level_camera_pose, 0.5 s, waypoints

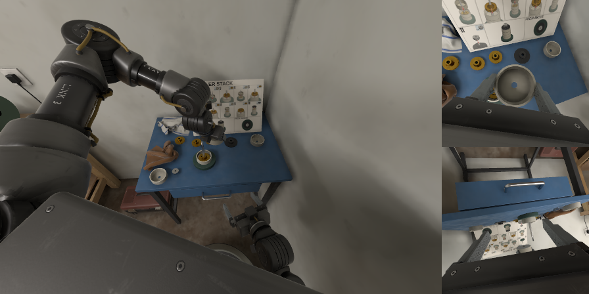R 73 585 210, -34 47 82, -92 0 -38, 110. L -25 470 457, 22 84 50, 92 -1 -39, 76. Base. Head 18 50. Camera 1455, 0 77 64, 100 0 0
R518646303466547582408500462110 L494618364522584550592499461076 B500500500 E500500

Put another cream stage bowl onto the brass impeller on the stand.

R518646302 L479619363519584551594500465070
